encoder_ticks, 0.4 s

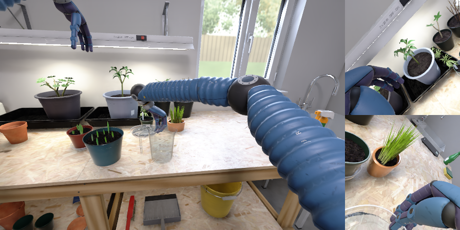R joints 119 8 -114 63 -87 103 -46, 910 -26 69, 1 7 -100, 9 -99 -7, 0, tips 14 36 144, 21 49 144, 7 47 142, -10 42 137. L joints 125 35 -73 71 78 -97 34, 849 268 478, 0 0 -100, -100 0 0, 116, tips 15 27 139, 23 -111 142, 6 -111 142, -10 -112 137. Torso joints 224. Camera 166 -10 442, 93 -13 -36, -13 -99 2
3400,2135,747,2766,1055,3218,1522,0,14,36,144,21,49,144,7,47,142,-10,42,137,3475,2442,1223,2850,2930,940,2431,116,15,27,139,23,-111,142,6,-111,142,-10,-112,137,224

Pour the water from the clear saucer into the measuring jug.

3446,2166,767,2812,1046,3214,1448,0,18,73,135,18,26,132,6,39,137,-10,39,135,3475,2442,1223,2850,2930,941,2430,116,15,27,139,23,-111,142,6,-111,142,-10,-112,137,224
